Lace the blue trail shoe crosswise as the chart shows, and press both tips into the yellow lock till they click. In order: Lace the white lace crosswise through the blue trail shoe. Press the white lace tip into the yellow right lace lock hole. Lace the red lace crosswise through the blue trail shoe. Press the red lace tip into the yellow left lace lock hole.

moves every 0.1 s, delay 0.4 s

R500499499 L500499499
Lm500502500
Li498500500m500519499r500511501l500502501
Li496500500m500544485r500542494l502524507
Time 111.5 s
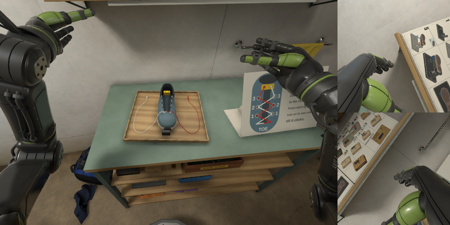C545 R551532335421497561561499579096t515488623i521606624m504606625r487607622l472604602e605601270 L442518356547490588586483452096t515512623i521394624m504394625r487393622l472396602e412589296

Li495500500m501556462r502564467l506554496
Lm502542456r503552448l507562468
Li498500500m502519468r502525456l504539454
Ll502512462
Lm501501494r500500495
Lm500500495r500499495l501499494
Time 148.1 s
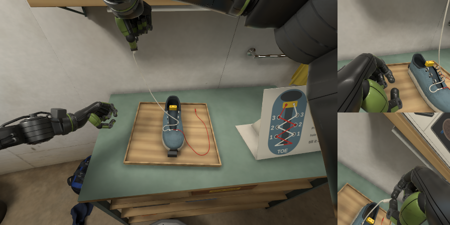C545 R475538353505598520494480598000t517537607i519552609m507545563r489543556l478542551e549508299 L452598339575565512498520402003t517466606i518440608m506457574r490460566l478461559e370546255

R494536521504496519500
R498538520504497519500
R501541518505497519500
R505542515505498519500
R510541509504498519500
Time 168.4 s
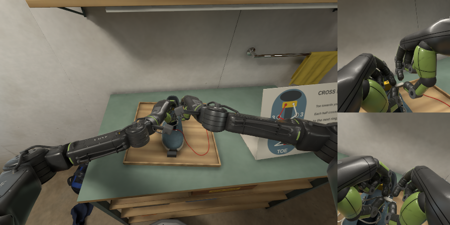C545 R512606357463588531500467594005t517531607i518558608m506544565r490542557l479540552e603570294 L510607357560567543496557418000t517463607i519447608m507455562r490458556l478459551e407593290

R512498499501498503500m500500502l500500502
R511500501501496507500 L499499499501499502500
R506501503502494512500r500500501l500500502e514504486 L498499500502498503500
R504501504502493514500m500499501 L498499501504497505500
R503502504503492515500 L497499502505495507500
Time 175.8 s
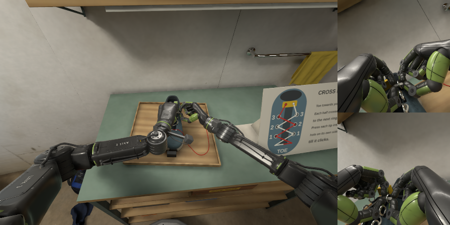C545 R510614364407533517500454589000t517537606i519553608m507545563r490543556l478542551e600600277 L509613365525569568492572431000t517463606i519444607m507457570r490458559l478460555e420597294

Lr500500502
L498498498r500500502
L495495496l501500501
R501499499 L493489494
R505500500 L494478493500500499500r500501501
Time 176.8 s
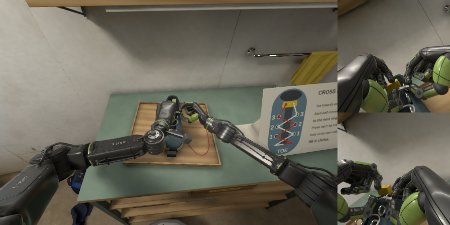C545 R511614365407533517500454589000t517537606i519553608m507545563r490543556l478542551e601600276 L507608363525569568492572431004t518467606i518440608m506457574r490459565l479461559e418596294

R509491500501502482500t503514492i503488491 L504494498491508486500
R510490499501503481500i503487491 L504495498491508486500
R511485498501503481500 L504495499491509487500
R512481497502503481500 L505494499491509487500
R513479496502503481500 L505494498490509487500
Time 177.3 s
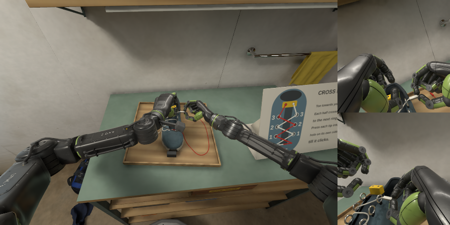C545 R517614365414547519494453588000t517537606i519553608m507545563r490543556l478542551e607592278 L510601361546571554495562422003t518466606i518440608m506457574r490460566l479461559e412591295

R513477495502503481500 L505495498490508486500
R514476496502503481500e504446506 L505495498491508486500e496494501
R514475495502503481500e501448503 L505496498491509487500e496493502
R516472495503503481500e500451499 L505495499491509487500e498493503
R519468493503504482500e502454493 L504496499492507488500
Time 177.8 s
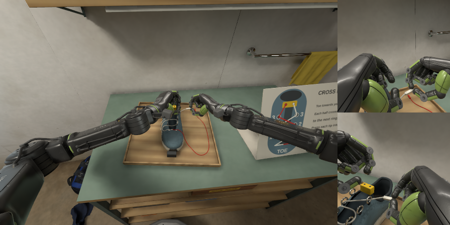C545 R524608365436572525483455587000t517537606i519553608m507545563r490543556l478542551e615568283 L514598360570564532496549413003t518466606i518440608m506457574r490460566l479461559e408589293

R524462492503505484500e503456487 L503496499494506491500
R527458490503505486500 L502498498496504494500
R527456490502505489500 L501498499498502497500
R521463491501504494500
R505484495500502505500 L500498499
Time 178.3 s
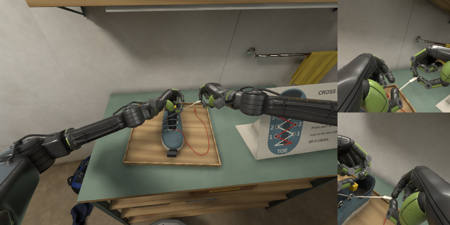C545 R534595362466588533474457587000t517537606i519553608m507545563r490543556l478542551e617542282 L517595358587548511492535407003t518466606i518440608m506457574r490460566l479461559e407587294

R491504499498500514500
R485513501497499518500
R485513501497499519500
R485512499497499519500
R485512498497499519500
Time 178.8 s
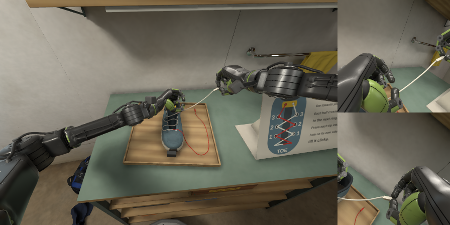C545 R546578359479590538475458587000t517537606i519553608m507545563r490543556l478542551e621530273 L518595358590544505490532406003t518466606i518440608m506457574r490460566l479461559e407585295

R485513499497499519500
R485514499497499519500
R485514500497499519500
R485513500497500519500
R484513499497500519500
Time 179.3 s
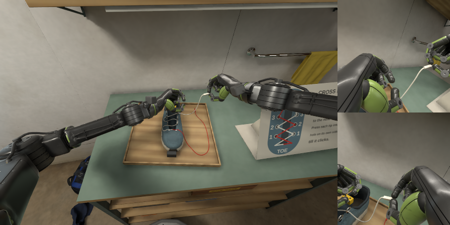C545 R537584359449580531489458590000t517537606i519553608m507545563r490543556l478542551e623543274 L518595358590544505490532406003t518466606i518440608m506457574r490460566l479461559e407585295

R484514498497499519500
R483515498497499518500
R485514499497499517500
R488511499498500514500
R492507499498500509500
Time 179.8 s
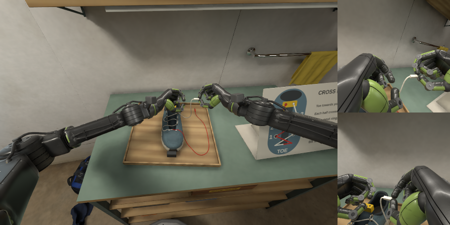C545 R528591359424559526502462593000t517537606i519553608m507545563r490543556l478542551e622563275 L518595358590544505490532406003t518466606i518440608m506457574r490460566l479461559e407585295

R496503499499500504500
hold
hold
hold
hold
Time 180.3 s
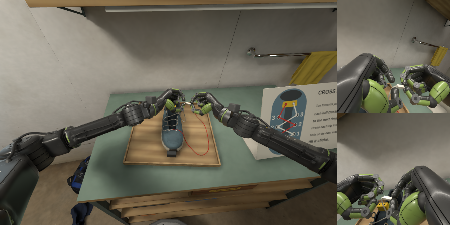C545 R521597359410538522510469595000t517537606i519553608m507545563r490543556l478542551e616584273 L518595358590544505490532406003t518466606i518440608m506457574r490460566l479461559e407585295

L503501500499503500500
L505502501499505500500
L505502502
L505502500500502500500
L503501499
hold
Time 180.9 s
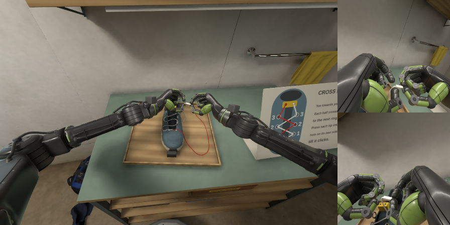C545 R521597359410537522510469595000t517537606i519553608m507545563r490543556l478542551e616584273 L519595358590544503488531406003t518466606i518440608m506457574r490460566l479461559e407584295

hold
Lt499496500i500505500
hold
Lt500496500i501505500
Li501505500
Lt501500499i501504498
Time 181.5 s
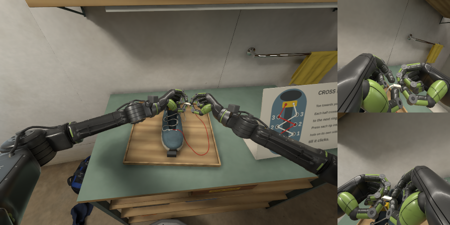C545 R521597359410537522510469595000t517537606i519553608m507545563r490543556l478542551e616584273 L521596359590544500485531406003t518466606i518440608m506457574r490460566l479461559e408582297

Lt501492494i502510493m500500498r500499498l500500498
Lt503482488i504518487m501500497r500500497
Lt503480487i504520486l501500497
Lm500500497r500500497
Rt503512493i503489491 Lt503480487i504520485m500500497r500500497l501499498
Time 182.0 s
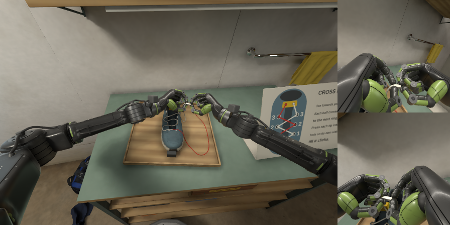C545 R521597359410537522510469595000t517537606i519553608m507545563r490543556l478542551e616584273 L521596359590544500485531406000t518463607i519445609m506457574r490460566l479461559e408582297

Lm500500497l500500498
Lt504479486m500500497r500500497l500500498
hold
Rt501506497i501494496 Lm500500497r500499497l500499498
Rt500500501i500499500
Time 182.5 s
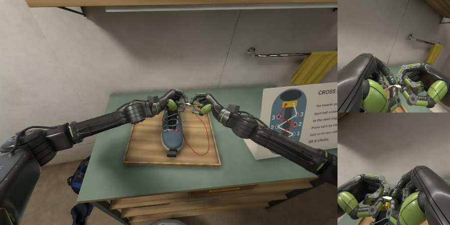C545 R521597359410537522510469595000t517537606i519553609m507545563r490543556l478542551e616585273 L521596359590544500485531406000t517462606i519446608m506457570r490460562l479460556e408582297

Rt500498500i500502500 Lt503479486i504521484m500500497r500499498l500499498
Rt500495501i499505500
Rt500495501
Rt500497500 Lm500499499r500499499l500499499
Rt500501499i499503500m500499505r500499502l500500502
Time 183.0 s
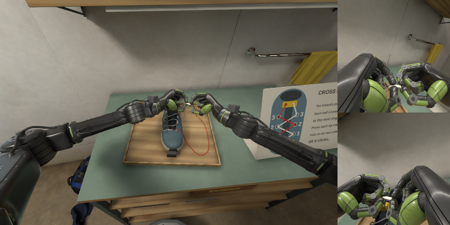C545 R521597359410537522510469595000t517537607i519553608m507545563r490543556l478542551e616585273 L521596359590544500485531406000t517462606i519446608m507457565r490459558l478459553e408582297

Ri500502500m500500506r500498506l500499504
Rm500500507r500498504l501497505 Lm500499499r500499499
Rm500500506r500498506l501498505
R500499499i500500499m500500502r500499505l500500503
R503499499m499500502r500499505l500500503
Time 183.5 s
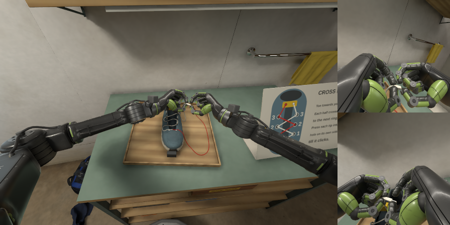C545 R521597359410537522510469595004t517533607i518559608m507544565r490543557l478542552e616584273 L521597359590544500485531406000t517462606i519446609m506456563r490458557l478458551e408582297

R506500498m499500502r500500502 L499499500500499501500
R507501498r500500501 L497498501499498505500
R506502497501500499500m500500502 L496498502499497509500
R504502497502501497500 L494498503498496513500
R501501495502501495500 L492499504498495516500
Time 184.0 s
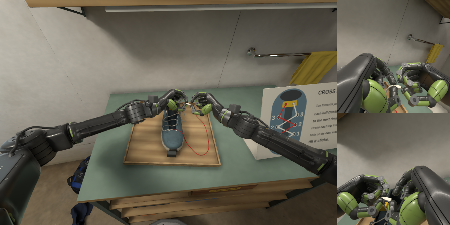C545 R522597359410537522510469595003t517534606i518560608m506544572r490540565l478540558e616584272 L521597359590544500485531406000t517462606i519446609m506455562r490458556l478458551e408582297

R499501494502501494500 L491498504498494517500
R498501494502501494500 L492499504498494518500
R497501493502501494500e503491502 L493499504498495518500e510466511
R498501493502501493500e503490503 L494499504498495517500e512467511
R498501493502501493500 L493498505498494517500e513471509
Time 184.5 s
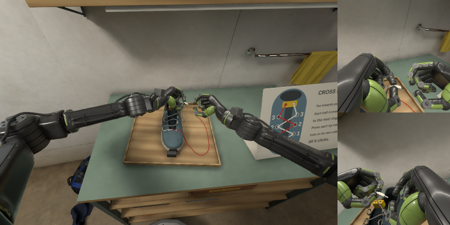C545 R524599357412541524510466594003t517534606i518560608m506544574r490540566l478539559e618584270 L518597361578562504486525404000t517462606i519446609m506455562r490458556l478458551e408572301

R497502493502500493500 L493499504498495518500
R497501493503500493500 L493499504498495518500
R497502493503501493500 L493500504497494517500
R497502493502501493500 L494500504497494517500
R497501494502501494500 L494499505498495517500
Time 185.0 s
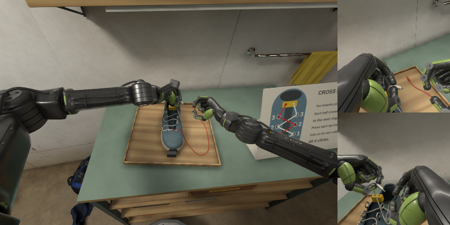C545 R523600354418550527507462592003t517534606i518560608m506544574r490540566l478539559e619580270 L513598364553584508489517402000t517462606i519446609m506455562r490458556l478458551e413556306

R497501494502501494500 L494500505498495517500
R497502493502501494500 L494501504498495517500e527484505
R497501494502501494500 L496503503499496518500
R497501494502500495500 L498504504500498518500
R497500496501500496500 L500505504500498518500
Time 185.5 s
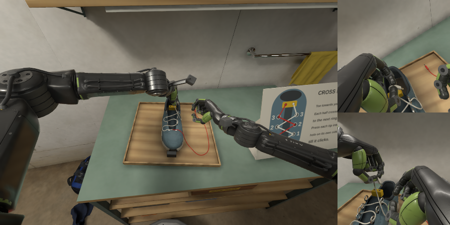C545 R523602351425559531504457590003t517534606i518560608m506544574r490540566l478539559e620579271 L509600367523597508495509401000t517462606i519446609m506455562r490458556l478458551e423545310

R498500497501501497500 L500505503500498515500
R498500497501501498500 L500504501500499511500
R498500497 L499502500500500507500
R498499498500500499500 L499500499
hold
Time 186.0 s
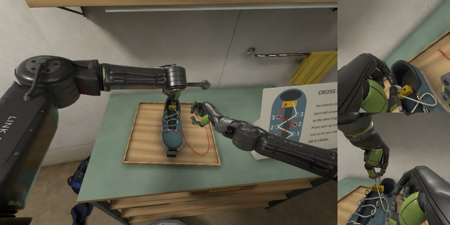C545 R522603349431564534501454589003t517534606i518560608m506544574r490540566l478539559e619578272 L506603370490599507498507400000t517462606i519446609m506455562r490458556l478458551e438540312

hold
hold
hold
hold
hold
L499499499
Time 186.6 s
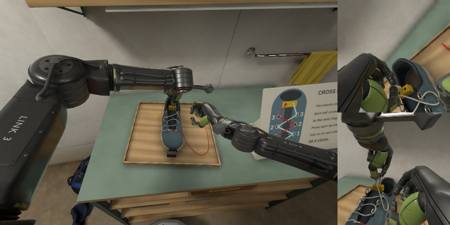C545 R521604348433565535501453588003t517534606i518560608m506544574r490540566l478539559e619578272 L506604370481598507498506400000t517462606i519446609m506455562r490458556l478458551e444540313

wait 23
L499499499
L499500499
L499502499
L499503499
L499503499
L499501498
L499501498
hold
hold
hold
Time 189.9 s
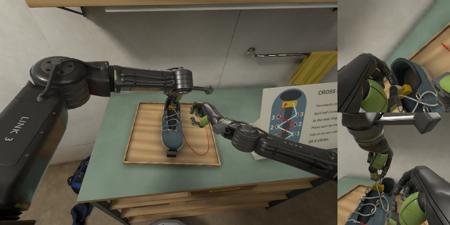C545 R522604348432565535501453589003t517534606i518560608m506544574r490540566l478539559e619578272 L506605370482598507498506400000t517462606i519446609m506455562r490458556l478458551e444541313

hold
L499500498
L499501498
L499503498
L499506498
L499507498
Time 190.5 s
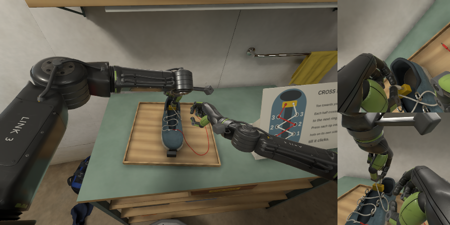C545 R522604348432565535501453589003t517534606i518560608m506544574r490540566l478539559e619578272 L506605370482598507498507400000t517462606i519446609m506455562r490458556l478458551e444541313

L499509498
L499509498
hold
hold
hold
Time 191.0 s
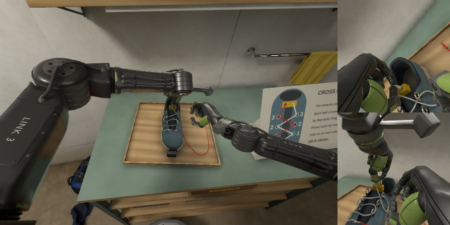C545 R522604349432565535501453588003t517534606i518560608m506544574r490540566l478539559e619578272 L506606370482598507498507400000t517462606i519446609m506455562r490458556l478458551e444541313

hold
L499499499500500500500
hold
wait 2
L499499499
hold
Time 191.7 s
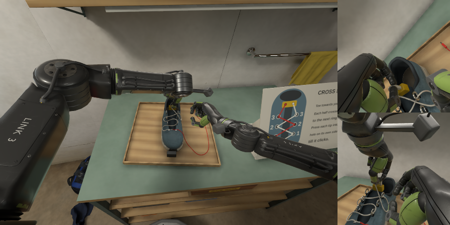C545 R522604349432565535501453588003t517534606i518560608m506544574r490540566l478539559e619578272 L506607370482598507498507400000t517462606i519446609m506455562r490458556l478458551e444542313

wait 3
L499501498t503483490i503516488m500501502r500500501l501501501
L498504498t502495497i501504495m500501506r500501504l501502505
L498505498499500501500t501504500i499494499m500502508r500502508
Lt501506500i499492499m500500506l500502507
Lt500507502i498492501m500500506
Lt500504501m500500505r500500502
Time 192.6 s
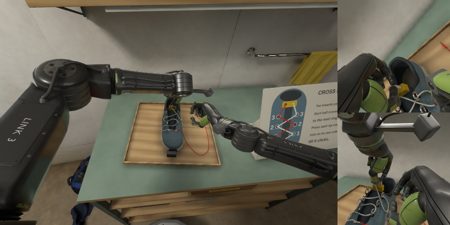C545 R522604348432565535501453588003t517534606i518560608m506544574r490540566l478539559e619578272 L506607370482598507498507400000t517462606i519446609m506455563r490458556l478458551e444542313

Lt500501500i500499500m500500502r500500502
Lt500499500i500501500m500500501
hold
L499498499
L499493499
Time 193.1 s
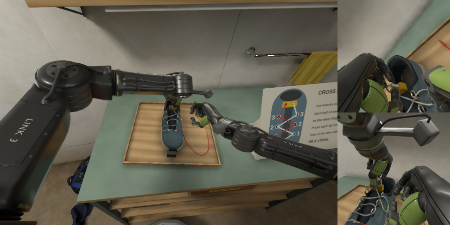C545 R521604348432565535501453589003t517534606i518560608m506544574r490540566l478539559e619578272 L506609370481598506498506400006t517468607i518437608m507457574r490460565l478461559e445543313

Rt500497500i499503500 L498487498
R501498501499503500500 L496482494
R503497504496506500500 L493479489500500499500
R504496507494510499500i500501500 L487477483501501494500
R505496509492514499500 L481479479501501489500
R506495510491515500500 L480486481501502485500e454495491
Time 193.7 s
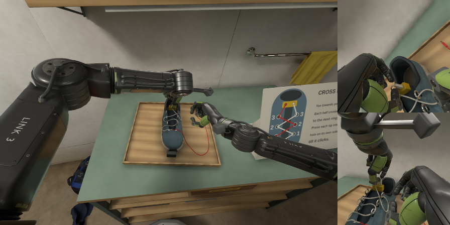C545 R522604348433565535501454589005t517533606i518561608m506544574r490540566l478539559e619578272 L506605369481598506498506400005t517467607i518438608m507457574r490460566l478461559e444541313

R507495511490516500500 L482495486501502483500
R508496512490516499500 L485499489501502482500
R508496512490516499500 L485500489501502482500
R507496511490516499500e487493519 L485501489501503482500
R506497511491516499500 L485501489501503482500
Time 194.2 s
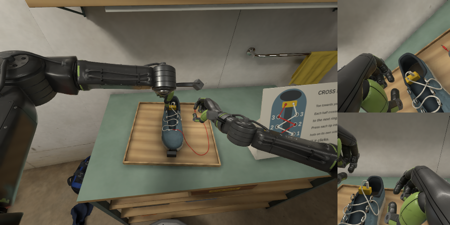C545 R526602354441570540521466592007t517531606i518563608m506544574r490540566l478539559e617576276 L499596361498600509497509400005t517467607i518438608m507457574r490460566l478461559e428536310

R507498512491516499500 L485501489501502482500
R506500512490515499500 L485501489501502481500
R505502513490515499500 L485501489501503481500
R505504514491516499500 L486501489501503482500
R505507515491516499500 L486501489501502482500e474516474
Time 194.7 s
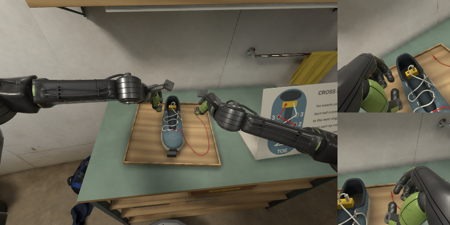C545 R531602361454579542548482586007t517531606i518563608m506544574r490540566l478539559e611574286 L493597355532594510496512401005t517467607i518438608m507457574r490460566l478461559e405544302

R505508516490516500500e476497518 L487501489501502483500e477515474
R504510516490516500500 L489502491501502486500e483512479
R503512517491516499500 L493501493501501490500e489510485
R502515517491516499500 L497500496501501495500
R502516518491516499500
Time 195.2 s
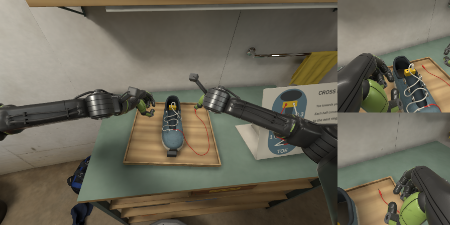C545 R534605369467587538571496570007t517531606i518563608m506544574r490540566l478539559e600573295 L486596350562578510497515401005t517467607i518438608m507457574r490460566l478461559e388555288

R503518518490516500500 L500499500500500500500
R503519518491515500500
R502522518492514499500
R501526518492513499500 L501499498
R500530515495510500500
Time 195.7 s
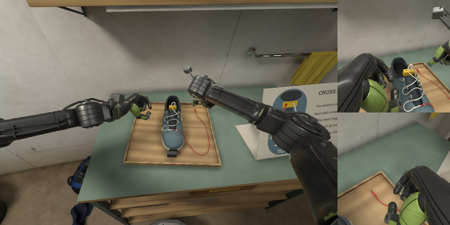C545 R536613378477593530587505548007t517531606i518563608m506544574r490540566l478539559e585573304 L484597348571569510497517401005t517467607i518438608m507457574r490460566l478461559e383559281

R500532511498505500500
R500529507500502499500
R500524504
R500513502
R501504500
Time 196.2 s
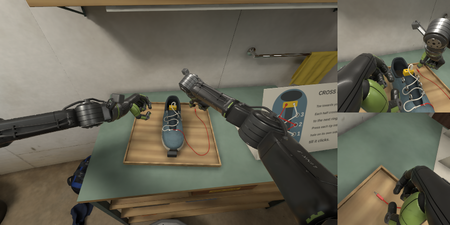C545 R536628388484597520597511523007t517531606i518563608m506544574r490540566l478539559e564574308 L484597348571569510497517401005t517467607i518438608m507457574r490460566l478461559e383559281

R501499499500500500500
hold
hold
hold
hold
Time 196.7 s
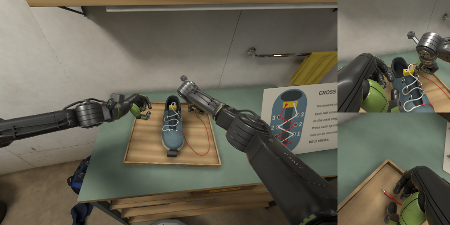C545 R536637390485597520597510522007t517531606i518563608m506544574r490540566l478539559e555577308 L484597348571569510497517401005t517467607i518438608m507457574r490460566l478461559e383559281

hold
R502499499 L502499499
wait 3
R502499499500499501500
R503501500500498502500
R503502501500497502500
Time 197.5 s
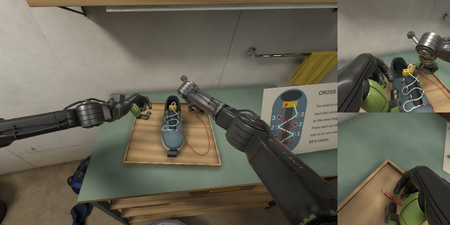C545 R536637391485597520597510522007t517531606i518563608m506544574r490540566l478539559e555577308 L484597348571569510497517401005t517467607i518438608m507457574r490460566l478461559e383559281

R504502502500497502500
R503503501500497502500
R502504500
R501504499
R501503499500500501500
R501499499500500500500
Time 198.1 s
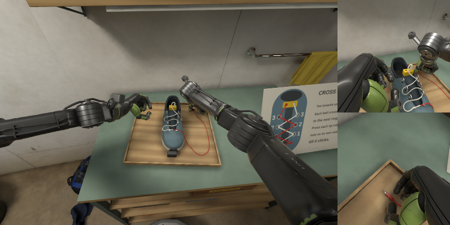C545 R537638392482597519596513526007t517531606i518563608m506544574r490540566l478539559e556577308 L484597348571569510497517401005t517467607i518438608m507457574r490460566l478461559e383559281

hold
hold
hold
hold
R501499498i499501501
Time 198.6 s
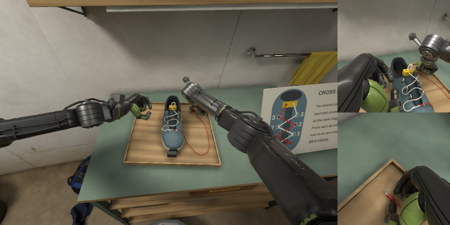C545 R537640392481596518595514528007t517531606i518563607m506544574r490540566l478539559e556578308 L484597348571569510497517401005t517467607i518438608m507457574r490460566l478461559e383559281

Rt500501500i499500501
R501499498500500501500t500505500i500495500
hold
Ri501495500
R500499499i500495500
Rt500499500i500495500
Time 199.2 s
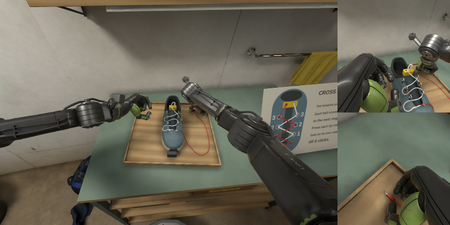C545 R537640392481596518595514528007t517531606i518563608m506544574r490540566l478539559e556578308 L484597348571569510497517401005t517467607i518438608m507457574r490460566l478461559e383559281

Rt500496500i500495500
Rt500497500
Rt501502499i501498498m500500499
R501499499t500504500i500497499m500500501
R500500499t500504500m500500501
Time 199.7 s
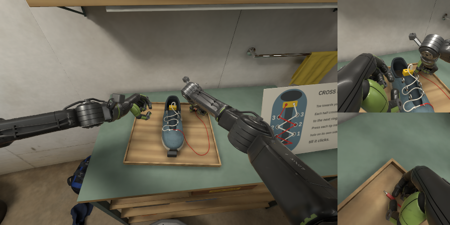C545 R537640392480596518595514528000t517535606i519555608m506544574r490540566l478539559e557578308 L484597348571569510497517401005t517467607i518438608m507457574r490460566l478461559e383559281

R500501499t500499500i500500501m500500501
Rt501502499i501498499m500500499r500500499
Rt501503498i501497498m500500497r500500497l501500497
Ri500496498
Ri500496498m500500497r500500497
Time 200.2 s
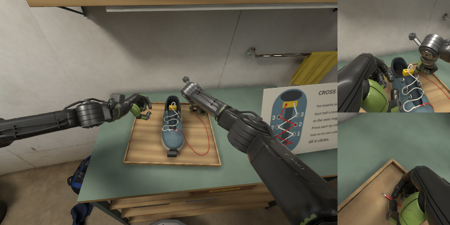C545 R537640392480596518595514528000t517536606i519553608m506543574r490540566l478539559e556578308 L484597348571569510497517401005t517467607i518438608m507457574r490460566l478461559e383559281

R501500498m500500497r500500497l500500498
Rm500500497l500500498
Rm500500497r500500497l500501498
hold
Rt501507497i501494496m500500497r500501499l500501499
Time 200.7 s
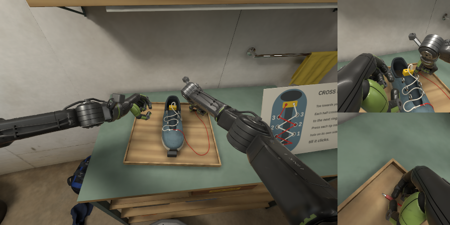C545 R537640392480596518595514528000t517535606i519553608m506544571r490540562l479539556e556578308 L484597348571569510497517401005t517467607i518438608m507457574r490460566l478461559e383559281

R501501498m500500499
Rt501508497i502492496l500500501
R501502498t501509496i502492495m500500501r500501501
Ri501491495
Rt501510496i498492494
hold
Rt502510495i499490493
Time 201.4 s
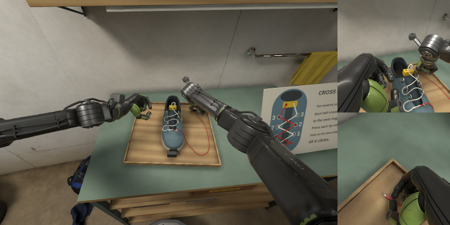C545 R537640392480596518595514528000t518535606i520552608m506544567r490541559l478541554e556578308 L484597348571569510497517401005t517467607i518438608m507457574r490460566l478461559e383559281

R501499499500500500500
R501495498t504511495i503488492r499500499l500500499
R501490497499500500500
R502480494t503513494i502487490m500500499
R500469490
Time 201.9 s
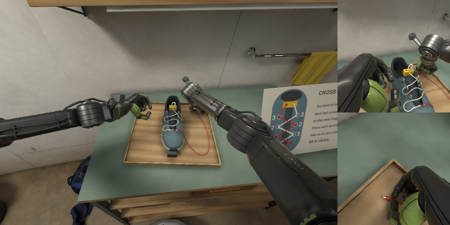C545 R537640392480596519595514528000t516536605i519553608m507544567r490542560l478540555e556578308 L484597348571569510497517401005t517467607i518438608m507457574r490460566l478461559e383559281

R498461482501499499500t504514493i504486489r500501499
R495457474502496496500t504514493i503485489l501500499
R492464467503492493500t504515493i503484488m500501499e528494497
R489476463504489490500
R488486461504487488500t504516491i504483486r500500499l500501499
